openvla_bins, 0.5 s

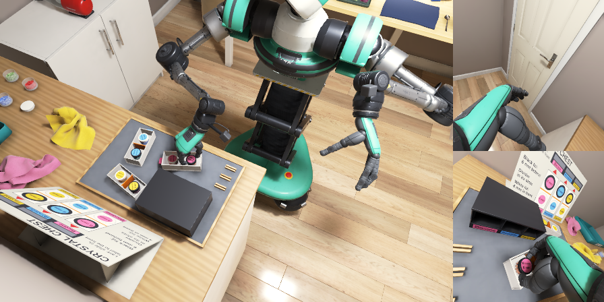R -123 27 1078, -1 52 85, -82 48 -30, 20, tips 15 23 124, 16 71 125, 6 44 73, -10 40 65, -21 39 58. L 288 45 775, -63 70 33, -66 -71 24, 96, tips 15 12 123, 21 -106 124, 4 -106 125, -13 -107 122, -28 -104 102. Base. Camera 976, 0 -53 -85

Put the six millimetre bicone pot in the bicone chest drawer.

128 112 100 129 127 129 52 128 124 129 128 132 129 128 128 128 128 129 128 127 127 128 128 128 128 128 128 128 255 128 128 128 128 128 128 128 128 128 128 128 128 128 128 128 128 128 128
